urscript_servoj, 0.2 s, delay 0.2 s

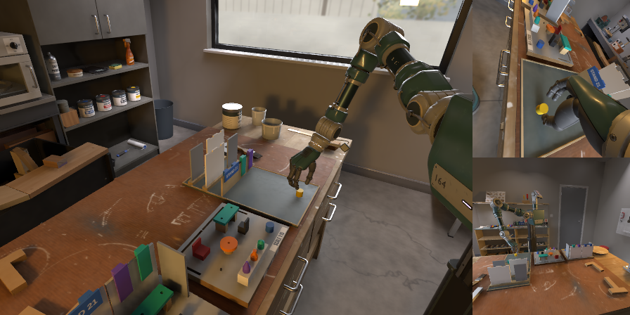R joints -5 115 -62 118 60 18 15, 275 -413 68, 0 1 -100, 88 47 0, 38, tips 15 20 124, 24 73 125, 6 73 125, -10 40 66, -21 39 60. Torso joints 799. Base. Camera 536 458 656, -2 -87 -49, -100 1 2
servoj([-0.0873, 2.0076, -1.0893, 2.0523, 1.0531, 0.3137, 0.2674])
rq_move(154)
set_thumb([0.015, 0.020, 0.124])
set_index([0.024, 0.073, 0.125])
set_middle([0.006, 0.073, 0.125])
set_ring([-0.010, 0.040, 0.066])
set_little([-0.021, 0.039, 0.060])
set_torso([0.799])
set_base([0.000, 0.000, 0.0000])

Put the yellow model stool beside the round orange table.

servoj([-0.0974, 1.9988, -1.0887, 2.0391, 1.0406, 0.3228, 0.2710])
